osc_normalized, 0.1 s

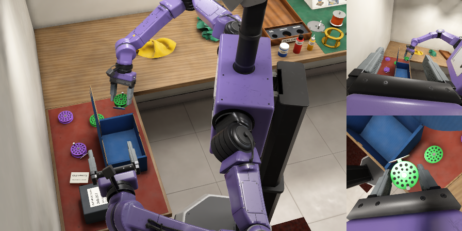R 509 -193 133, 5 46 -89, 97 -25 -7, 61. L 411 328 492, 38 -92 -7, -92 -38 3, 94. Base. Camera 191 990 1429, 6 -66 -75, -99 -12 3

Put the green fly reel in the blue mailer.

[0.001, 0.131, 0.003, -0.013, -0.011, -0.045, -0.09, 0.000, 0.000, 0.000, 0.000, 0.000, 0.000, -1.00, 0.000, 0.000, 0.000]
